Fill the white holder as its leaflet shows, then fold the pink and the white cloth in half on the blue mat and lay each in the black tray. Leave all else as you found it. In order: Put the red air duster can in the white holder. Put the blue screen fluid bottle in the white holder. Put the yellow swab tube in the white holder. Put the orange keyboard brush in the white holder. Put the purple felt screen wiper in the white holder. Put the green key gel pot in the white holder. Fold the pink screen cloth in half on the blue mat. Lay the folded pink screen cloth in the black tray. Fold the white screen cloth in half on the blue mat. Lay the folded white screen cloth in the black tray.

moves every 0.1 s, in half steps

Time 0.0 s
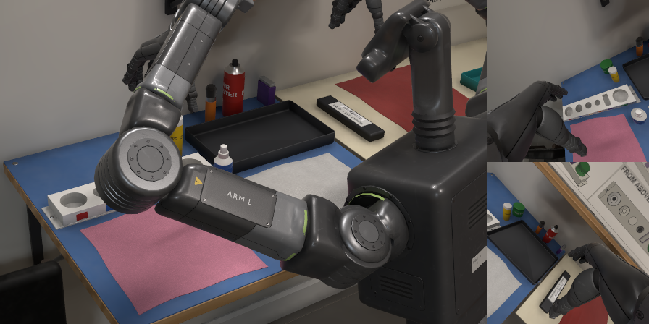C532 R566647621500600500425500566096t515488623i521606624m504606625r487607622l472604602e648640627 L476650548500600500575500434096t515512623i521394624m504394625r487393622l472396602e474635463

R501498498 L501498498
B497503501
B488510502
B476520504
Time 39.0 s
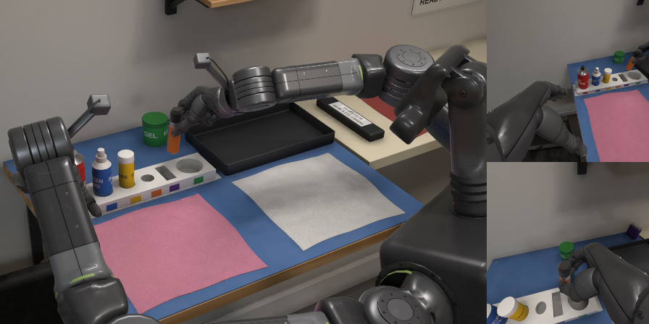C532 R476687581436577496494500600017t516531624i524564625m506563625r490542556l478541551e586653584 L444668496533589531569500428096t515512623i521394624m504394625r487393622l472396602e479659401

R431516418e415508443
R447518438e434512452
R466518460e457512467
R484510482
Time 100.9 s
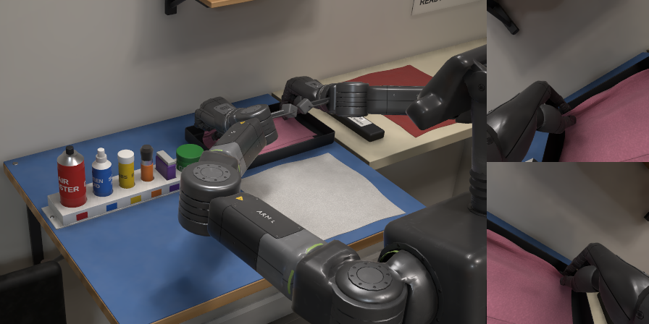C532 R536708644467586538456450575000t515540626i516554626m506544566r490542558l478541552e638667583 L495708617478586545551550430000t515462625i516447626m506456566r490458558l478460552e497672501

R507470490t500480499i499519499m500500506r500498507l501498507 L505470488t500517499i499480499m500500506r500501505e495480497
R512454484t500485499m500501504r500499505e513472501 L510452483m500500502l500500504
R518442474499500498500t500494499i500504499m500500502e520460498 L513440471498500499500t500505500i500495500m500500502r500500502
R522440462494498495500m500500502r500500502 L517440460493502498500m500500503l500500502
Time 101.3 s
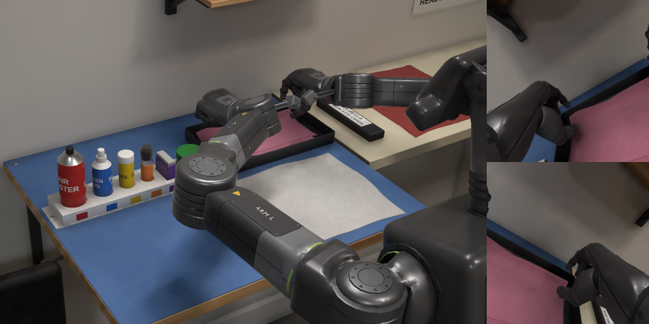C532 R538701641467586538456450575022t515522624i515573625m507544572r490540565l479539559e641662583 L497701614478587545552549430021t515478624i516428625m507456571r490459564l479461558e494666499

R531454447489498491500i500499500 L526454445488502495500r500500502
R538470431483498486500 L534470430483504490500
R545484416480498483500m500500501 L541484417476504488500r500501501e474470466
R548488407478498481500 L542488409473506487500e475468465
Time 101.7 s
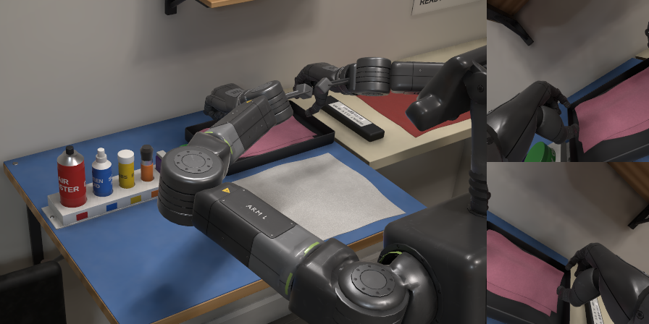C532 R545694629473592529451461578021t515521624i515572625m507544574r490540566l479539559e649654582 L503694601484592536552539424022t515478624i516428625m507456574r490459566l478461560e489660493

R549490403477498479500 L546490406471506487500e478470467
R551492404475498478500e526466490 L545492404471506486500e480476468
R551494404475498478500e524470489 L545494404469504486500e483478471
R550492405476498480500e522474490 L546494406471504486500e486478473
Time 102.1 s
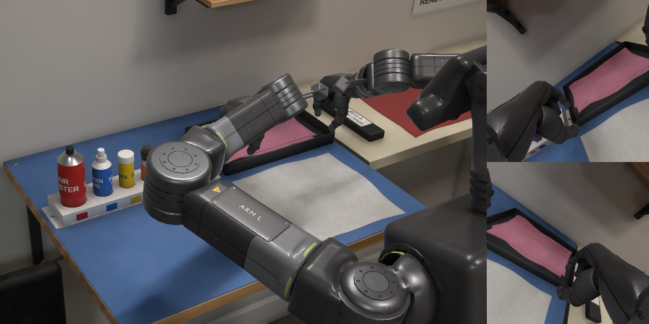C532 R555693610486598514446481582021t515521624i515572625m507544574r490540566l479539559e656648579 L512693582493598518552519417022t515478624i516428625m507456574r490460566l478461560e484655486

R550498405478500481500e521480492 L548498407473506487500
R551506408480500483500 L547506410476504488500
R548518415486500487500 L547518416483504492500
R544528423491498492500 L544530423488502495500
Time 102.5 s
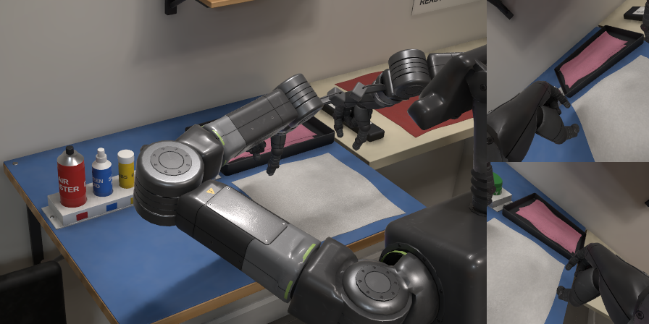C532 R566695591496600501445497583021t515521624i515572625m507544574r490540566l479539559e661645578 L522694564500600504550503413022t515478624i516428625m507456574r490460566l478461560e482652481

R537530439494498495500 L539530439
R527524457 L527524457
R516514475 L516514477
hold
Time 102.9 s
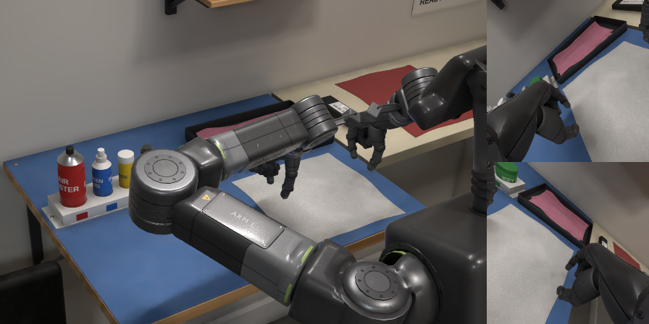C532 R572700582498600499444500583021t515521624i515572625m507544574r490540566l479539559e665648577 L528700555501600501550500413022t515478624i516428625m507456574r490460566l478461560e480654479

hold
hold
L489496520502500501500t500495500i500505500
L479494543507500502500
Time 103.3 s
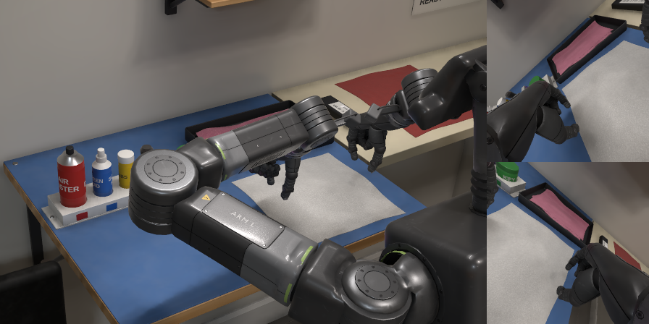C532 R572700582498600499444500583021t515521624i515572625m507544574r490540566l479539559e664648577 L527700556501600501550501413020t515477624i516429626m507456574r490460566l478461560e480655480

L466490568510500505500t500495500i500505500e509502518
Re498494499 L458488585512500507500t500496500i500505500e514502525
L450488594515500508500t500496500e517504529
L450492595515500508500t501491498i501510498m500500499r500500499l500500499e520510532
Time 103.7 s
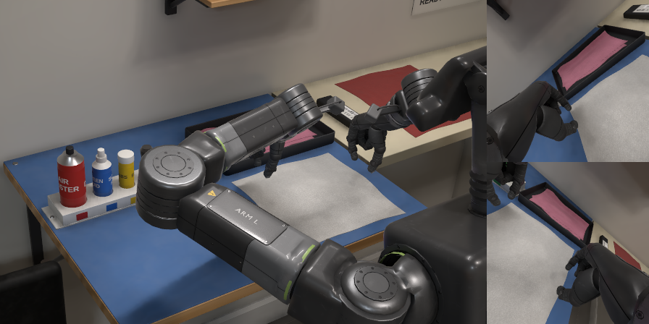C532 R572700582498600499444500583021t515521624i515572625m507544574r490540566l479539559e664647577 L519698572497600508549509414011t515471624i516435626m507456574r490460566l478461560e483655484

L451492591515500508500t499499500i499501500m499500500r500499500e522512533
L453496589514502506500t500492498i501509498m500500499r500500499e522514533
L453500589512502507500t499503501i499497501m500500501r500500501l501500500
L452504587512500507500
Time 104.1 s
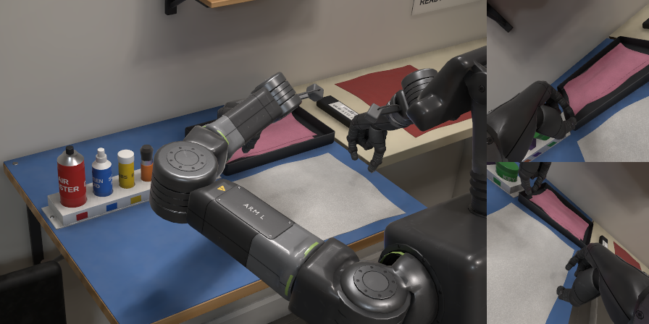C532 R572700582498600499444500583021t515521624i515572625m507544574r490540566l479539559e664647577 L509698591493598516548518414001t515465623i516442624m506456573r490460565l479461559e488657491

L453504582512500507500
L454506578510502505500
L459512568509502504500e536520539
L465522560509500504500i500499500e535520536
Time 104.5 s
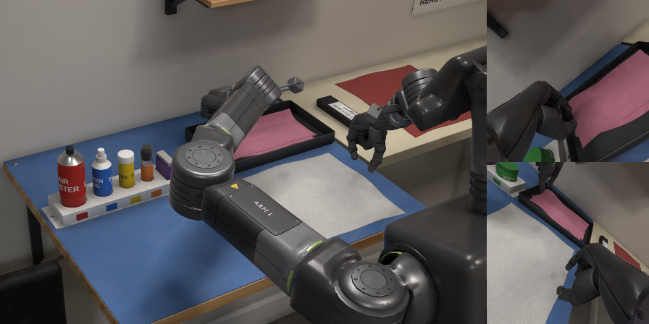C532 R572700582498600499444500583021t515521624i515572625m507544574r490540566l479539559e665647577 L500700607490597522547524415008t515470624i515438626m506456574r490460566l479461559e494661499

L474536541
L484548525
L493544510
L497534503
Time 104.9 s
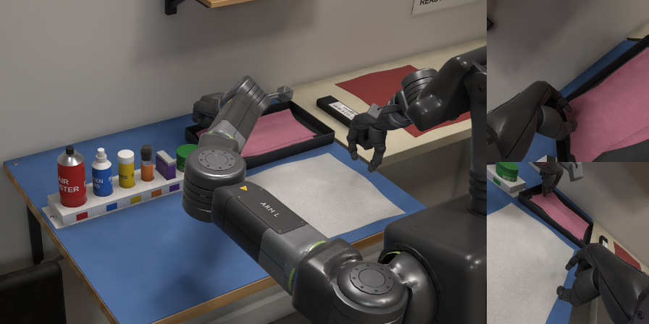C532 R572700582498600499444500583021t515521624i515572625m507544574r490540566l479539559e665647577 L497708614489596524547527416008t515470624i515437626m506456574r490460566l479461559e498666503

L499518498
hold
hold
hold
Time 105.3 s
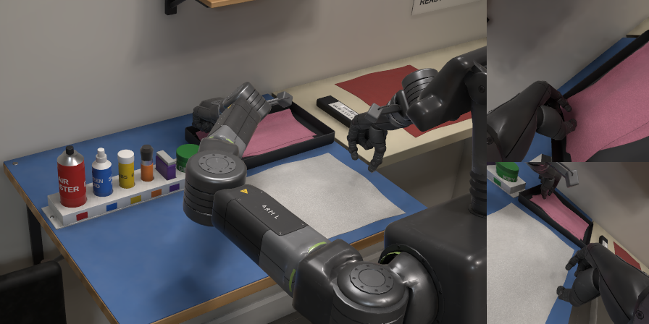C532 R572700582498600499444500583021t515521624i515572625m507544574r490540566l479539559e665647577 L497710614488596525547528416007t514468624i515437626m506456574r490460566l479461559e498668503

hold
L495502504
L491502511t501502501
L488500516t501503501
L489496513
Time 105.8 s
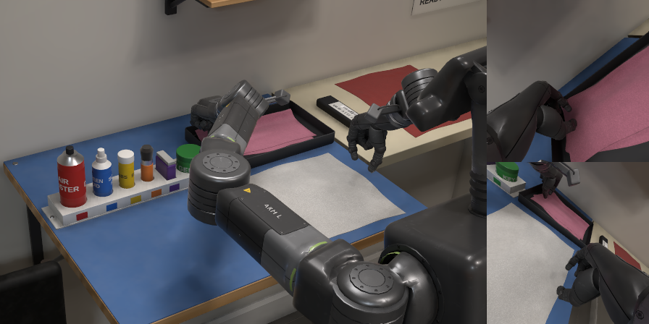C532 R572700582498600499444500583021t515521624i515572625m507544574r490540566l479539559e664647577 L495710616488596525547527416007t515469624i515437626m506456574r490460566l479461559e500668505

L493478506
L499456496
L508442483
L518444468498500501500t500499500e482466480
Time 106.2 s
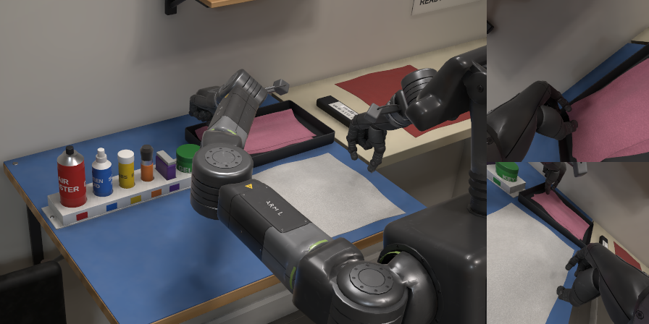C532 R572700582498600499444500583021t515521624i515572625m507544574r490540566l479539559e664647577 L495704616488596525547527416010t515471625i515437626m506456574r490460566l479461559e501665505

L528460446495500497500e468468468
L541476426493500496500e457474458
L549488409492500494500e451482452
L553490402490498495500e458480454
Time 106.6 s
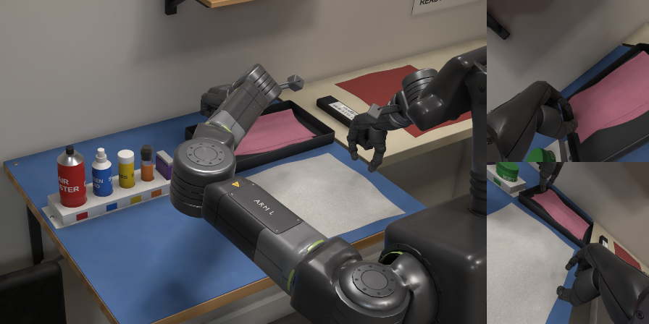C532 R572700582498600499444500583021t515521624i515572625m507544574r490540566l479539559e665647577 L502698604490597521547523415009t515470625i515437626m506456574r490460566l479461559e492660497

L555490401490498495500e464482456
L557494400488498493500e470486461
L551500402488500493500e473490464
L548504405488500493500e479490469
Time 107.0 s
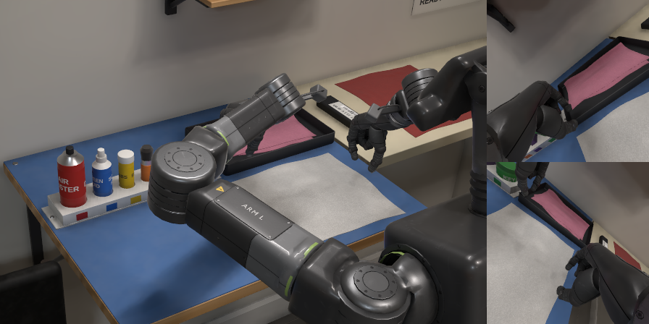C532 R572700582498600499444500583021t515521624i515572625m507544574r490540566l479539559e665647577 L513697584493599515549516414009t515470625i515437626m506456574r490460566l479461559e486656488

L546504408488500493500e481492470
L547504410487500491500e484494473
L543508413485500492500e485496475
L542508415485500492500e488494479
